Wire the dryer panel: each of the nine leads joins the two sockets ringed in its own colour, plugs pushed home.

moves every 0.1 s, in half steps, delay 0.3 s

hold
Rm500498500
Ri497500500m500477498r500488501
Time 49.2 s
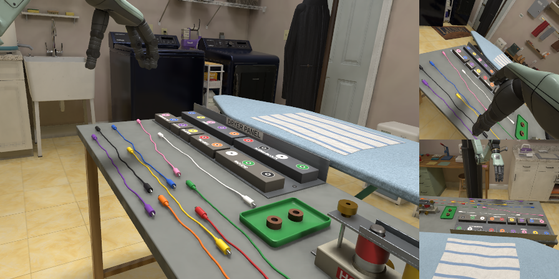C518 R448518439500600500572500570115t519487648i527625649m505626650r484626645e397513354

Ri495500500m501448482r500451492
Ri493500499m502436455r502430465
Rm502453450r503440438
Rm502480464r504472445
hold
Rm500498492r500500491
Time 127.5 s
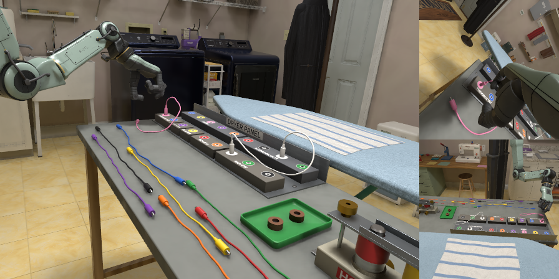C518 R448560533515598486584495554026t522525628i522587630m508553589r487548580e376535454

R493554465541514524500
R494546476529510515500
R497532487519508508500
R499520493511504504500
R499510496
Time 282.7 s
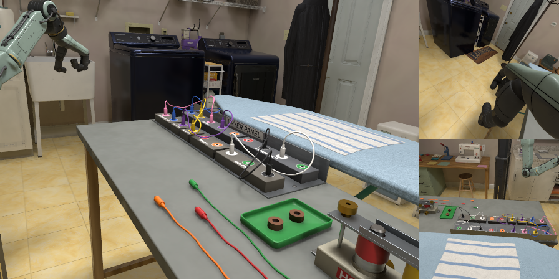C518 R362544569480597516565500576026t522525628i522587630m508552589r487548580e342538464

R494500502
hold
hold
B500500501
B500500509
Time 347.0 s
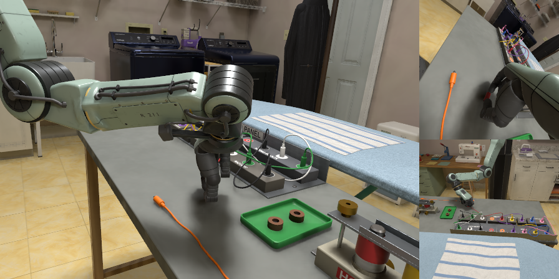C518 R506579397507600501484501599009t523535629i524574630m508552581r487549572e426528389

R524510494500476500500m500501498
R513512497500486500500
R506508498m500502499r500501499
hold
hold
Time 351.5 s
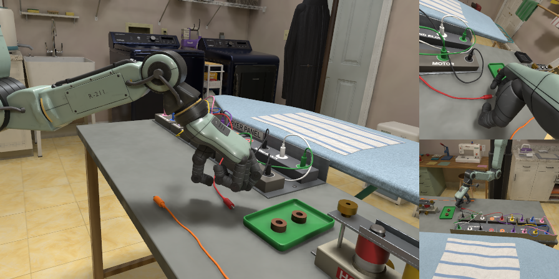C518 R511575395499600509596504472026t522525629i522588630m508552589r487548579e399539400

R495504504506564495500
R494502505506564495500
R494502505507566492500
R494502505505566491500
R494502505505568491500
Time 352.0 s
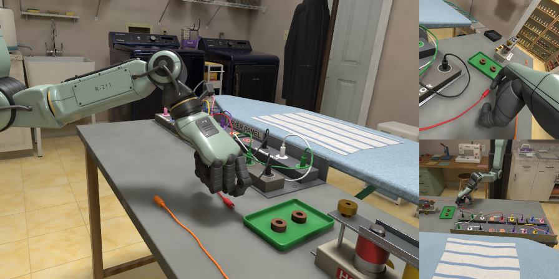C518 R509575396511598513558504419026t522525629i522588630m508552589r487548579e398539404

R495504506506568488500
R495504506503568485500
R493502508501568484500
R495502506498562484500
R496502505497552487500
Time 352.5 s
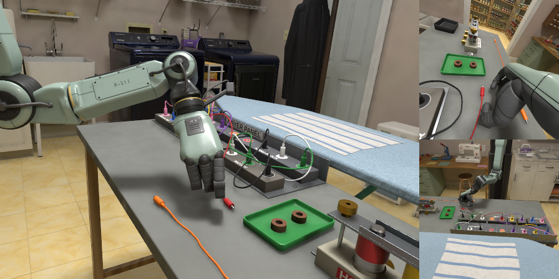C518 R508576397530595504498505400026t522525629i522588630m508552589r487548579e405537408

R498502504497538490500
R498502501497522492500
R498502501499512496500
hold
hold
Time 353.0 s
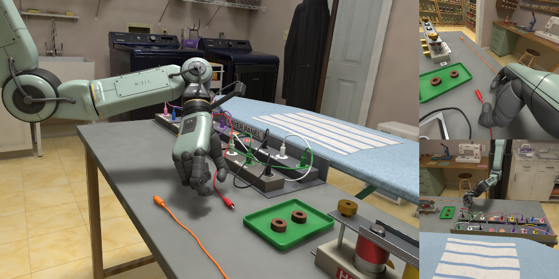C518 R508576398540591487458505409026t522525629i522588630m508552589r487548579e412535411

hold
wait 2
R509508495498506501500t500503500i500497500
R518516491495514504500t500505500i500495500
R526526488494522505500
R527534486494524505500t500503500i500495500
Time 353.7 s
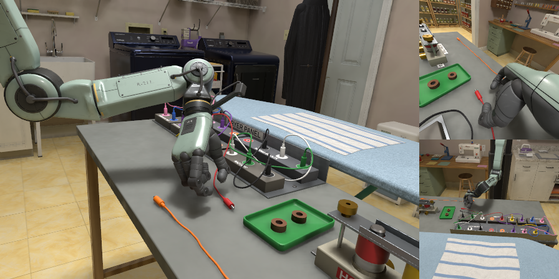C518 R508576398540590486455506411026t522525629i522588630m508552589r487548579e413534412

R519530488497518502500t500502500i500495500
R508522494498508501500
Rt500502500i500495500
R499508498500500500500t500502501i500496501
Rt499503501i500496501
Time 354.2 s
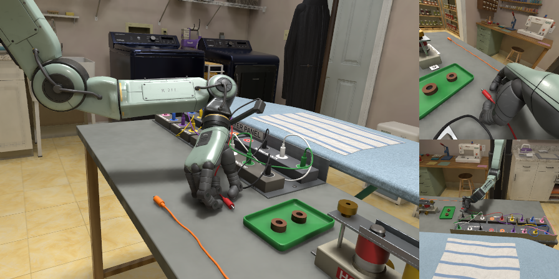C518 R513583394534591475440500420017t522531629i523581630m508552589r487548579e426529414

Rt500504500i501495500
Rt500504500i501495500
Rt500504500i501495500
Rt499504501i500496501
R500508500t499504501i500496501
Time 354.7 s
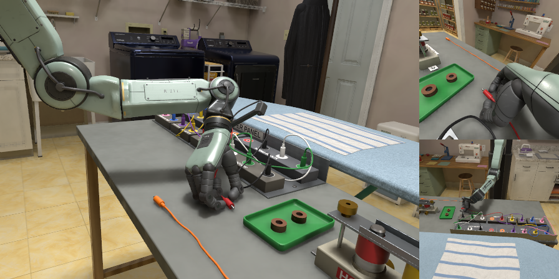C518 R514584394534590474439500420011t523533628i524575630m508552589r487548579e426528414

Ri500495500
Rt499501500i500498499
Rt500505498i501495497m500500497r500500498
Rt500509496i502492495m500500496r500500496
Rt500510496i502491495
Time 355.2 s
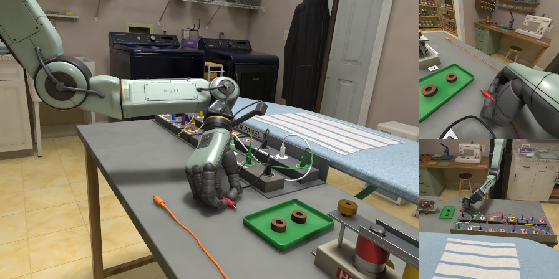C518 R514584394534590474439500420004t523538629i524569631m508552589r487548579e427528414

Rt500510497i501491496m500500496r500500496
Rm500500496r500500497
Rm500500496r500500497
Rm500500496r500501497
Rm500500496r500501497
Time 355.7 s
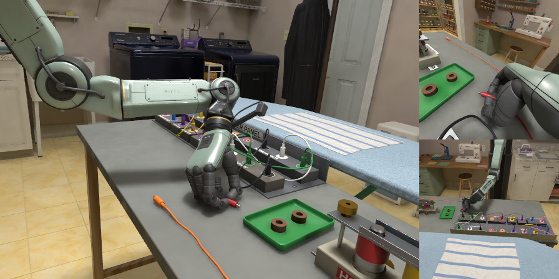C518 R514584394534590474439500420000t523540627i525566629m508552585r487548575e427528414

hold
Rm500501497r500501497
hold
hold
Rt501510496m500501499r500502499
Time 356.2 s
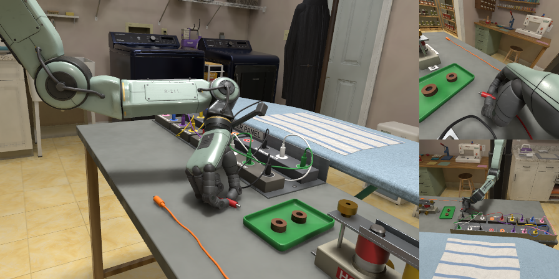C518 R514584394534590474439500420000t523541627i525566629m508552578r487549570e427528414

hold
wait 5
R498498501501494502500
R500484503500488503500t501514494i502487493
R501462507501478504500t502515493i503486492
R504442515503468508500t501511495i501489494r500500499
